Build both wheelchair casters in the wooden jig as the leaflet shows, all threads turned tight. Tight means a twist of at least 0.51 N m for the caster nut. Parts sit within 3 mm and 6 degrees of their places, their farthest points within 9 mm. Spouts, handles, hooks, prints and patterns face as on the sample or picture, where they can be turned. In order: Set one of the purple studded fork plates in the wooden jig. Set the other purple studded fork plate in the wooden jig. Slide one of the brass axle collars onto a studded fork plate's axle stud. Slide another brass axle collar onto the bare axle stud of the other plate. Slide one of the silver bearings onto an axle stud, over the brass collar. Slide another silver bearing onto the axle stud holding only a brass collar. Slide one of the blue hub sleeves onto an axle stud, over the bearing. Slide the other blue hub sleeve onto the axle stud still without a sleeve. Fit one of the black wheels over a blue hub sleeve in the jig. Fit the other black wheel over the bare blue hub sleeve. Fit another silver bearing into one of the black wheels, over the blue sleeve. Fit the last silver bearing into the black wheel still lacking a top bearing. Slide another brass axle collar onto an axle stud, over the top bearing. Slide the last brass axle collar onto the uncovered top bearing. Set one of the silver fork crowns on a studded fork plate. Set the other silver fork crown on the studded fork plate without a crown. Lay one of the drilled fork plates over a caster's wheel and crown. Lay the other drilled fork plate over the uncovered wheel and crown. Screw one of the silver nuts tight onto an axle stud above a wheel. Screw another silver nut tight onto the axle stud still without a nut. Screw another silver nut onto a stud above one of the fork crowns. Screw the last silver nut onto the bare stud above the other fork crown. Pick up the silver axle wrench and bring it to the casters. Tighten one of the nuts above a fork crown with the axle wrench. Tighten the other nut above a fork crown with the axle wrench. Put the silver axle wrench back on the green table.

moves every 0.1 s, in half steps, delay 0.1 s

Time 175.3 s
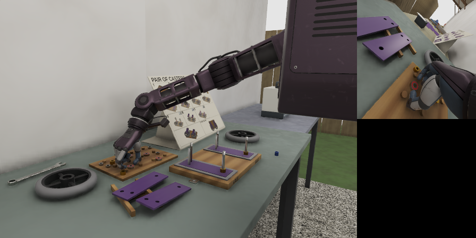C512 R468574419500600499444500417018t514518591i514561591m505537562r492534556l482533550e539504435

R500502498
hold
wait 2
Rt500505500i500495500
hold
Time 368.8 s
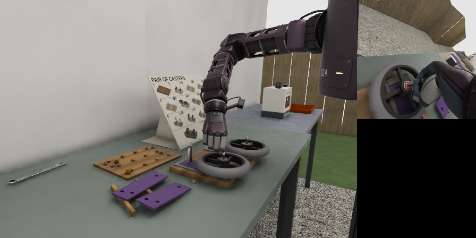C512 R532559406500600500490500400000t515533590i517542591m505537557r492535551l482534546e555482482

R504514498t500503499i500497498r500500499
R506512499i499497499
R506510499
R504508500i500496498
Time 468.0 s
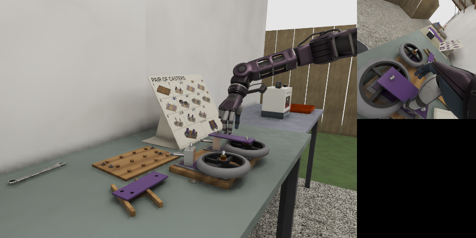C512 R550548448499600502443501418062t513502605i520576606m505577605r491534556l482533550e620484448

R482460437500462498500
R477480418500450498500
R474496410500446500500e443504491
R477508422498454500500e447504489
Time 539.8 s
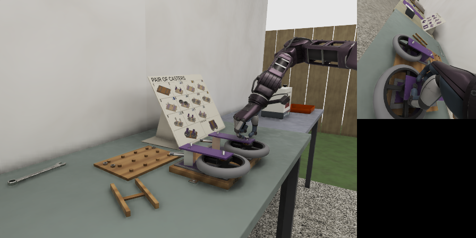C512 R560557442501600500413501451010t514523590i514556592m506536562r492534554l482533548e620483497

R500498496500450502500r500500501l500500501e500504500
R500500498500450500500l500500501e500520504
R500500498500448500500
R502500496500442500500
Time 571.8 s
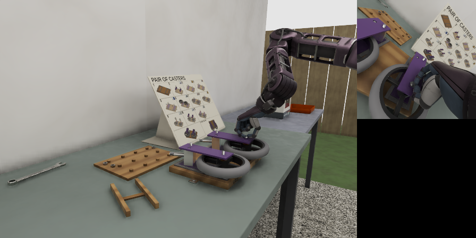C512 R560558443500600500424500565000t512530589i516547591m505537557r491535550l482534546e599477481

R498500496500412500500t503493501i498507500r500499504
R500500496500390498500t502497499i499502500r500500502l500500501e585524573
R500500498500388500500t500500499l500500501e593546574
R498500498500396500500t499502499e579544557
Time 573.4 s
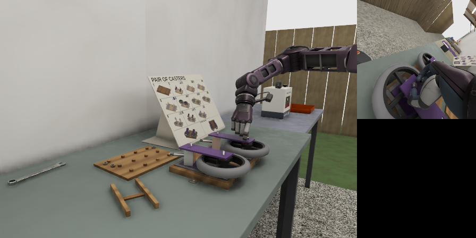C512 R559558442500600501483501401010t514523591i514556592m505536562r491534556l482533550e613495495

R503500494500386500500e425500448
R504500496500382500500
R504500498502390500500
R504500498502430500500e440442441
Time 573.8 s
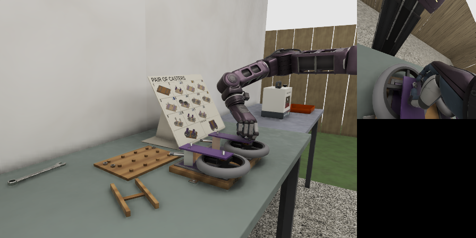C512 R560558441500600500552500414010t514523591i514556592m505536562r491534556l482533550e602496486

R502496500502472500500
hold
R502500502
hold
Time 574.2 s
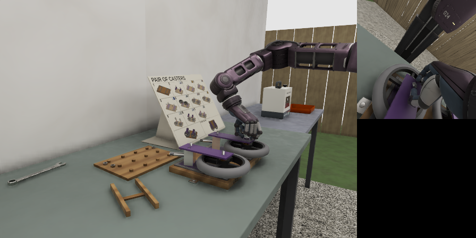C512 R560558441500600500576500435010t514523591i514556592m505536562r491534556l482533550e595488479

hold
R502498496t500504500i500495500
R504496496
R504498498i501495500
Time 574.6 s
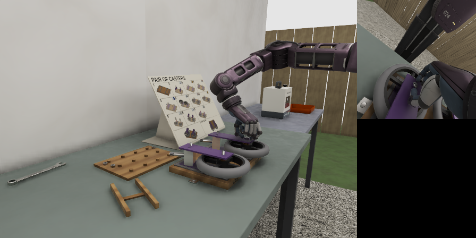C512 R560558441501600500575500434010t514523591i514555592m505536562r491534556l482533550e595488479

Rt500501500i500495500
R502502498t500497500i500495500
Ri500495500
Ri501495500
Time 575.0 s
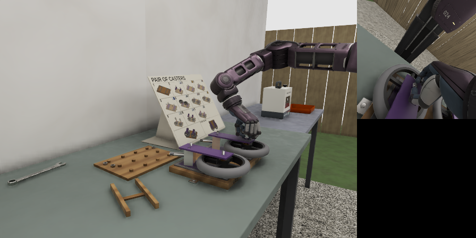C512 R560558441500600500575500434005t514525591i515549592m505536562r491534556l482533550e595488479

R500500498500508502500t501503499i501498499
R498500500500546502500t501506498i501496497m500500498r500500498l500500498e522494524
R498500500500588500500t501508497i501494496m500500497l501500498
R498498500500612500500r500500497
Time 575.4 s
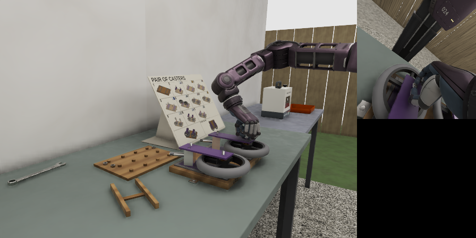C512 R560558441500600500567500426004t514525590i516547592m505536562r491534555l482533550e597488481

R498498502500616500500t501507498i501493496m500500497l501500498e580502563
R498500502500614502500m500500497r500500498
R498500500500608502500t503507497r500500498l500500498
R500500500498594500500m500500497r500500498l500500498e544472522
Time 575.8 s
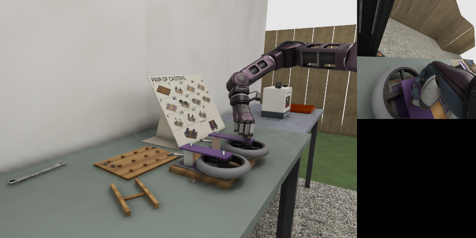C512 R560558442500600501494501400003t512526590i515547592m505536558r491534553l483533547e611487493

R502498500498580500500e531476513
R502500498498566502500t504506497i501494497m500500498r500500498l500501498e521474506
R504500498500556502500e512480503
R506500495500550500500m500501498r500501498l500501498e515504509
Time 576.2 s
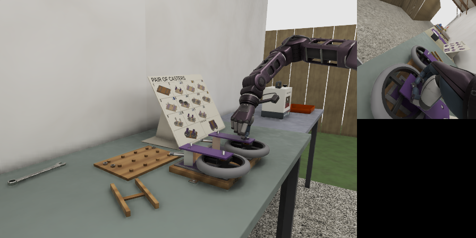C512 R559558442500600501436501423002t512526590i516547591m505536555r492533550l482533545e618480496

R505500493500548500500e522532516
R504500496498552500500
R504500496500558500500t506506497r500501499l500501499
R504500496500570500500
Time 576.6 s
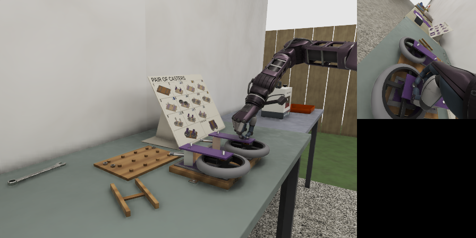C512 R559558443501600501416501446002t511527590i516547591m505537553r492534549l482534543e621485498

R503498494500582502500
R503498492500596502500e460536483
R505498491500608502500t507506498i501495498r500501499e433514466
R507498487500610502500t504507498i501493497
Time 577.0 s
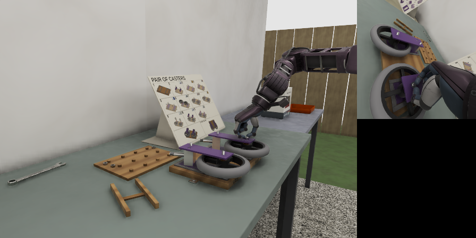C512 R559558444501600500400501509001t511528589i516546591m505537553r492535548l482535543e615493495

R505500486500604502500e385406406
R501500492502574502500e410394414
R502500498504534500500e459442449
R502500498t504502500i501494497
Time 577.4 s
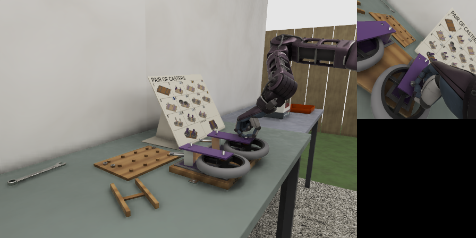C512 R560558443500600500422500562000t511532587i516544591m505537553r492536547l482535543e600480483

hold
Rt504503500
hold
Ri501494497
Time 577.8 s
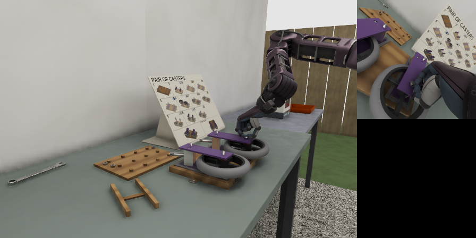C512 R560558443500600500424500565000t512532588i516543591m505537553r492536547l482535543e599479482

Rt503502500i501496497m500500501r500500501l500500501
R499498494t503497501i500503499m500498503r500499503l501498502e495490492
Rt503492502i499510500m500499506r500497505l501498505e495488490
Rt502491503i498512500r500499504l500499504
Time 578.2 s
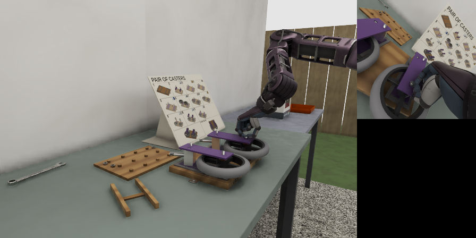C512 R560558443500600500424500565000t512532588i516544591m505537554r492536548l482535543e599478481

R498500496500472500500t502490503m500500505l500499503
R496500496500428500500t503494502m500501505r500500502
R500500498500396500500t501498500l500500501e579512569
R502498498500386500500t500501499r500500502l500500501e593536576
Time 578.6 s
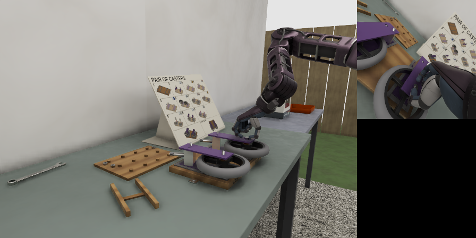C512 R560558442501600500411501547011t514522591i514555591m505536560r492534552l482533548e602477484

R500498498500392500500r500500502l500500501e584544561
R498498496500404502500t500501500l500500501e562534539
R497500494498418502500l501500502e538512523
R498498496498432500500r500500501e517498509
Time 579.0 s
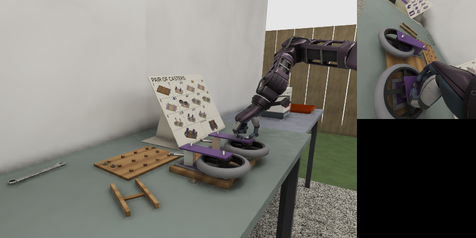C512 R560558442501600501404501473011t515523590i514556591m506537563r492534555l482533549e618483496

R500498498500442500500e506492501
R500500498500448502500e498498498
R500500496500450502500e500510502
R500500496500450500500
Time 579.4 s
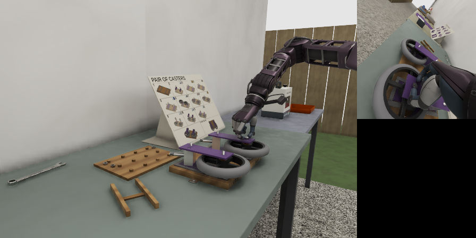C512 R559558442500600500424500435011t515523591i514556591m506537563r492534556l483533550e620483497

R500500496500444500500
R502498496500436500500
R504500496500422500500
R503500494500406500500
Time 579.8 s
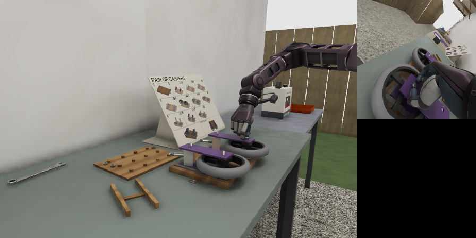C512 R559558442500600501454501411011t515523591i514556591m506537563r492534556l483533550e618489497

R501500494500394500500e443530467
R501500494500386500500e427510452
R503500494500384500500
R504500496502382500500
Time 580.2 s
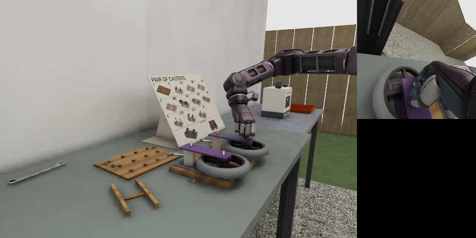C512 R560558441500600500535500406011t515523591i514556591m506537563r492534556l483533550e603495488

R504500500502412500500
R502498500502458500500e464448461
hold
hold
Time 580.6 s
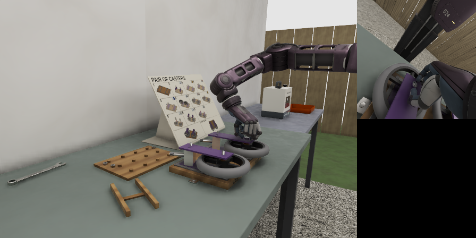C512 R560558441500600500575500434011t515523591i514556591m506537563r492534556l483533550e595489480

hold
hold
R502498498t500501500i500499500
R504498498t500505500i501495500
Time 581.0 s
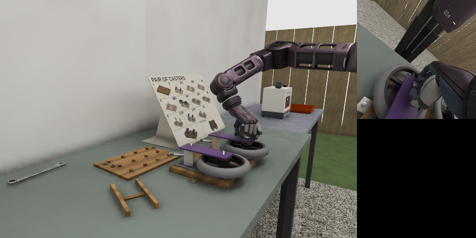C512 R560558441500600500575500434011t515523591i514556591m506537563r492534556l483533550e595488479

R506496497
R504498498i501495500
R502500498t500497499i500495500
Rt500497499i500495500
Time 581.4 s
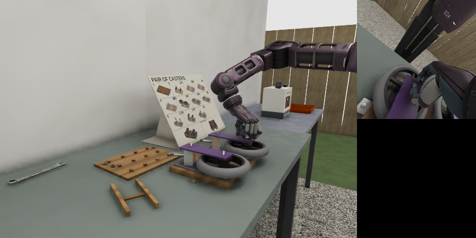C512 R561558441500600500575500434005t515526591i515551591m506537563r492534556l483533550e595488480

Ri500495500
Rt500500499i500499500
R500500498502506500500t500504499i500498498m500500499r500500499l500500499
R500500498502546500500t500506498i501496496m500500497r500500497l500500498
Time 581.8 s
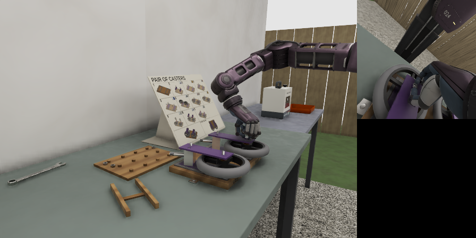C512 R561558441500600500574500433005t515525590i515548592m506537563r492534556l483533550e595488480

R498500498500588500500t500506498i501495496
R498500500500612502500t501505499i501495498m500500497l501500498
R498500502500616502500i501494498m500500497r500500498l501500498
R500500502500614502500t502505498r500500498
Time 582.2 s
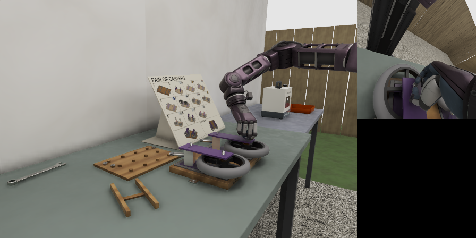C512 R560558441500600502524501403004t513526590i515548591m506537559r492534553l483533548e604488488

R500502502498606500500t503505498i501493497m500500497r500500498l500500498e562480537
R500502500498592500500r500500498l500500498e548480526
R500502500500578502500e531476513
R500502500500566502500m500500498r500500498l500500498e519476506
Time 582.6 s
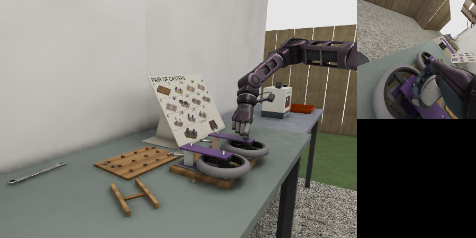C512 R560558442501600501455501411003t514527589i515548592m506537556r492534550l483533546e616484495

R502502500498556500500e514486505
R502502500498550500500e515508509
R502502498500548500500m500501498r499501499l500501499e522536516
R502502500502552500500
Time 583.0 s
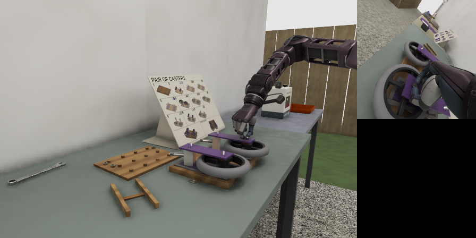C512 R560558442501600500424500435004t513526590i515548592m506537554r492534549l482533544e619481497

R502502500502558500500
R502502500502570502500
R502502500502582502500r500501499l500501499
R502502500500598502500e460530481
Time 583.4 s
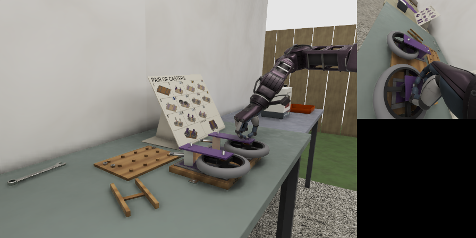C512 R560558442501600500403501474004t514527590i515548591m506538553r491534548l482534544e622490499

R502502500500608502500e432510464
R504504496500610500500e404464440
R504504496502604500500e385404406
R502502500504574502500e414406415
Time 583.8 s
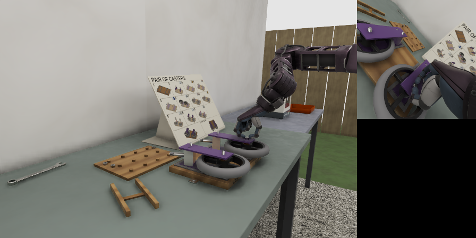C512 R560558442501600498411501546004t513526590i515549592m506538553r492535547l482535543e610491492

R500502502506534501500
hold
hold
hold
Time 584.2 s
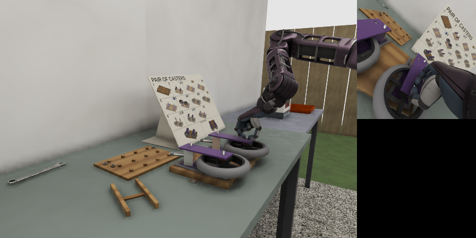C512 R560558443499600500424499565004t515526590i515547591m506538553r492535547l482535543e599479482

R500500498t501504499i501497499e495492492
Rt500501500i500499500e495488492
Rt500498500i500502500
R500500498500494500500t499496500i499504500e502490498
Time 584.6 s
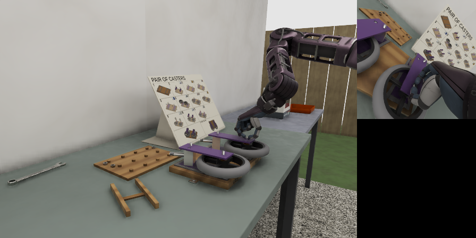C512 R560558443500600501424499565005t515525590i516547591m506538553r492535547l482535543e598477481

R498500498500458498500t499494501i499505500e524486518
R498500496500420498500t499497500i499506500m500500501r500500501l500500501e555502549
R502500496500400500500t500501500i499505500m500499504l501498502e583534577
R502500498500398500500m500500505r500499505l500498504e591554576
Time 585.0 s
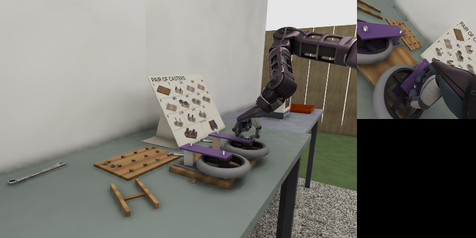C512 R560558442501600500406501534012t514521591i515553591m506538553r492535548l482535543e603476485

R500500498500404500500m500500505r500499504l500499503e579546557
R498500496500414502500m500500505l500500502e557526535
R498498496498446502500r500500502l500500501
R498498498m500499503l500500501
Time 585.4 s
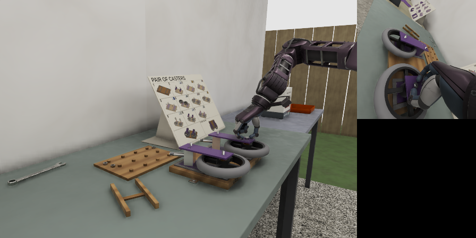C512 R560558442500600501404500471011t515523591i514556591m506537560r492534552l482533547e618484496

Rr500500502l500500501
Rl501500501
Rr500500502l501500501
Rl501500501
Rl500500502
R502500500
hold
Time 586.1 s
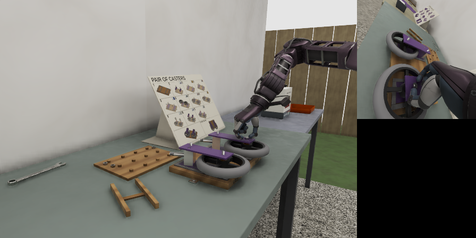C512 R560558442500600500405500468010t515523591i514556591m506537562r492534555l482533549e620484497

hold
hold
R500498496t500505500i501495500
R499498494
hold
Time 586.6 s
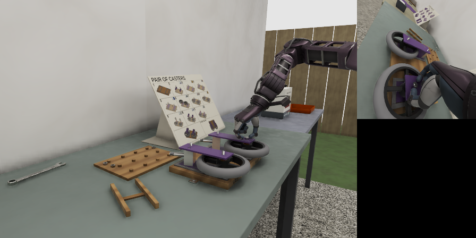C512 R560558443500600500405500468009t515524591i515555591m506537562r492534555l482533550e620484497

R500500496t500498500i500495501
Ri500496500
Ri500495500
Ri500498500
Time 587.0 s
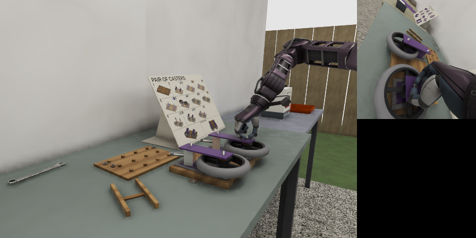C512 R560558442500600500405500468005t514525591i515549592m506537562r492534555l482533550e619484497

R502500498500504500500t500503499i500498499
R502500500500532500500t501506498i501496497m500500498r500500498l500500498
R502500500500566500500t501507497i501494496m500500497l501500498
R502500500500590500500r500500498
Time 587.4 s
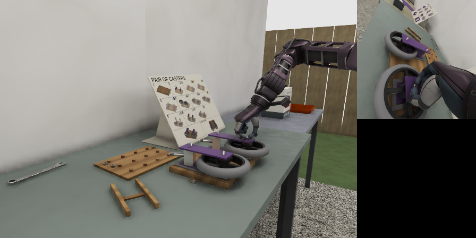C512 R560558442500600500403500476004t514526590i515547592m506537561r492534555l482533550e619485497

R504500500500600500500t501506498i502493497m500500497r500500498l501501498e436516464
R504502498500604500500m500500497r500500498e412474440
R504502496502596500500i501492496r500500498l500500498e402426416
R502500498504564502500m500500497r500500498l500500498e432434432
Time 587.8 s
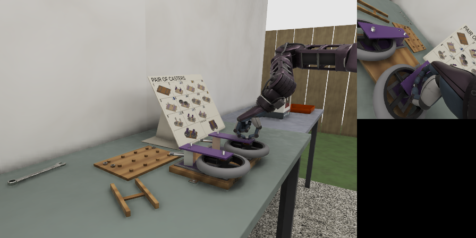C512 R560558443500600499409501542004t513526590i517548592m506537558r492534552l483534547e607488490

hold
Rm500500498r500500498l500500498
hold
R502502498t502507497m500501498r500500498l500501498
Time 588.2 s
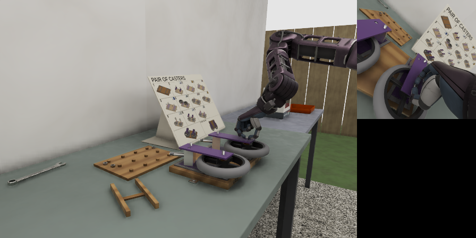C512 R560558443499600500424499565003t514526590i515547592m506537555r492534550l482534545e599479482

Rt501504499i501497499m500500499r500500499l500501500
Rt499500500i500500501m500500501r500500501l500500501
Rt500498500i500502500
Rt499495500i499504500
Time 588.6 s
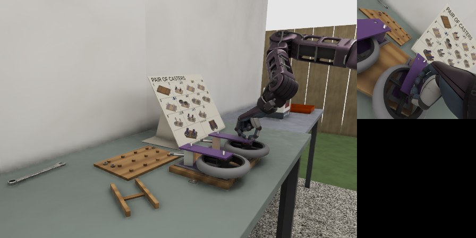C512 R560558443499600501424499566004t514526590i516547592m506537554r492534549l482534544e599479482

Rt499491501i498511500m500500502r500500502l500500501
Rt499495500i498511499m500500504r500500503l500499503
Rt500499500i499507500m500500505r500500503
Rt501502500i500501500m499500505r500500503l500499503
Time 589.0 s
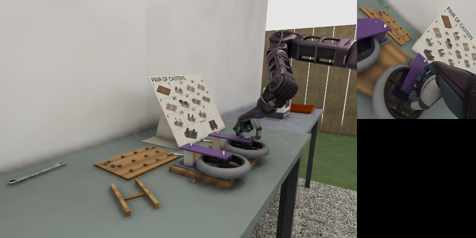C512 R561558443500600501424499565016t513518591i514558591m506537557r492534552l482533547e599480482

Rt501502500
Ri500499500m500500502r500500502
Rl501500501
Rm500500501l501500501
hold
R500500498500494500500t500501500e502490500
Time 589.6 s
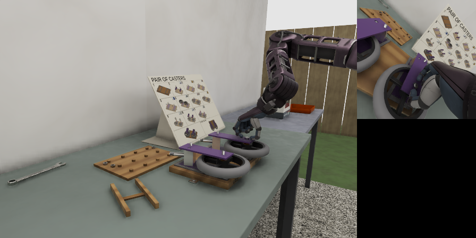C512 R561558443500600501424499565014t514521591i514558592m505537562r492534555l482532549e599479482

R498500498500456500500t500503499i501497499e524476516
R498498496498414498500t500501500i500499500e558486547
R502498496498392498500t500502499i500497499e589520576
R502500498500390500500t500499500i499500500e593546574
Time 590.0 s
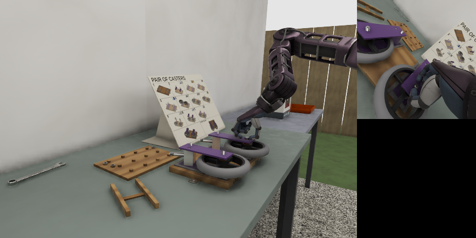C512 R560558442501600500405501531011t514522590i515556591m505537562r492534555l482532550e604477485

R500500500500400502500t500502499i500498499e581544557
R498500498498410502500t500504499i501495499m500500498r500500498l500501499e560528537
R498498496498424500500t500506498i501494498m500500497l500500498e532508517
R498498496498436500500t500499501i500501501m500500501r500500501l500500501e512496505
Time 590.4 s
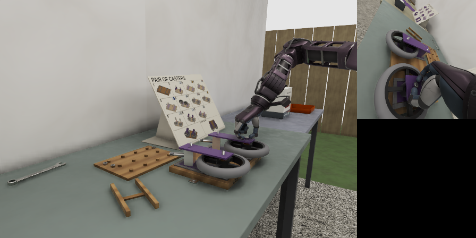C512 R560558442501600500409501458006t514526589i515552590m505537560r492534554l482533549e620484497

R498498496500446502500m500500502e500492498
R498498496500450502500t500496502m500500502e498498498
R500500498500452500500t500498501m500500501e500512502
R500500498500452500500
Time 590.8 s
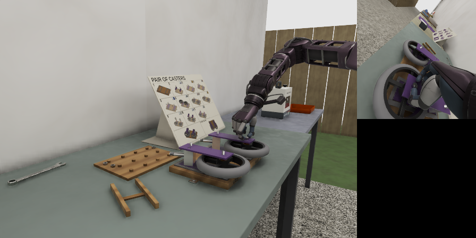C512 R560558442500600500428500431010t514523591i515555592m505536562r492534556l482533550e620483497

R502498496500448500500
R501498494500444500500
R501500494498462500500
R502500496500484500500
